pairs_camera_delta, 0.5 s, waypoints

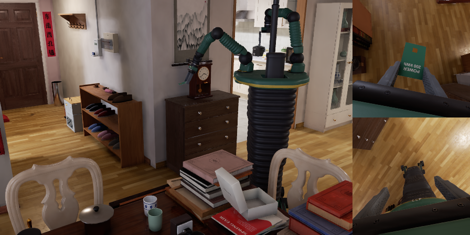R 792 -642 2939, 1 96 29, 99 2 -10, 110. L 90 -304 2881, -41 90 17, -24 -28 93, 53. Base. Camera 1781, -1 -96 -30

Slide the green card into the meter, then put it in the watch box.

R: position x=-5 y=+0 z=-2 rotation rx=+0.1 ry=+0.1 rz=-0.2 | L: position x=-4 y=+2 z=-1 rotation rx=+0.1 ry=+0.1 rz=-0.2 grip=-10 | base forward=-65 left=-41 turn_left=+3.2
